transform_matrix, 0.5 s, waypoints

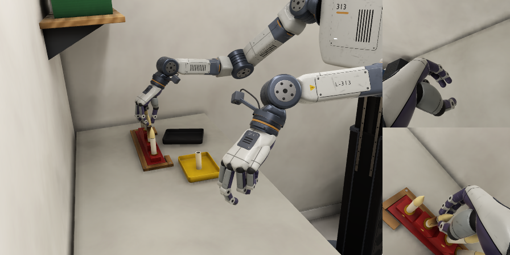R 588 -535 144, -1 -1 -100, 99 -12 -1, 10, tips 15 34 124, 24 58 125, 5 60 125, -10 42 56, -22 42 51. L 772 158 228, 0 0 -100, -100 -5 0, 30, tips 15 -24 125, 24 -69 125, 6 -69 125, -10 -40 66, -22 -39 59. Base. Camera 1228 636 648, -54 -75 -38, -80 60 -5
right matrix: 0.123 0.992 -0.009 0.588 0.992 -0.123 -0.010 -0.535 -0.011 -0.007 -1.000 0.144; gripper: 0.010; thumb: 0.015 0.034 0.124; index: 0.024 0.058 0.125; middle: 0.005 0.060 0.125; ring: -0.010 0.042 0.056; little: -0.022 0.042 0.051
left matrix: 0.052 -0.999 0.000 0.772 -0.999 -0.052 -0.002 0.158 0.002 0.000 -1.000 0.228; gripper: 0.030; thumb: 0.015 -0.024 0.125; index: 0.024 -0.069 0.125; middle: 0.006 -0.069 0.125; ring: -0.010 -0.040 0.066; little: -0.022 -0.039 0.059
base: 0.000 0.000 0.000

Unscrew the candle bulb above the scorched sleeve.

right matrix: -0.703 0.711 -0.002 0.589 0.711 0.703 -0.002 -0.536 -0.001 -0.003 -1.000 0.146; gripper: 0.000; thumb: 0.017 0.050 0.118; index: 0.022 0.051 0.122; middle: 0.006 0.053 0.122
left matrix: 0.052 -0.999 -0.001 0.772 -0.999 -0.052 -0.002 0.158 0.002 0.001 -1.000 0.227; index: 0.024 -0.069 0.126; middle: 0.006 -0.069 0.126
